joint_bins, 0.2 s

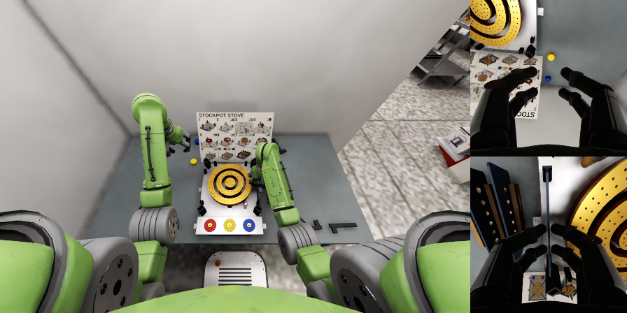R joints -11 -14 50 67 136 127 56, 469 -115 97, 0 3 -100, -1 100 3, 5, tips 19 -10 145, 18 11 146, -18 11 146, -18 -10 146. L joints 5 -18 82 65 62 -149 -29, 524 233 319, 27 1 -96, -7 100 -1, 34, tips 19 25 146, 18 -25 147, -18 -25 147, -18 25 146. Torso joints 831. Base. Head 0 55. Camera 105 0 847, 57 0 -82, 0 -100 0

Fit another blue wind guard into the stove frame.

138 120 143 130 116 144 108 17 128 127 128 128 128 128 128 128 128 128 128 128 128 128 128 128 128 128 128 69 128 128 128 128 128 128 128 128 128 128 128 128 128 128 128 128 128 128
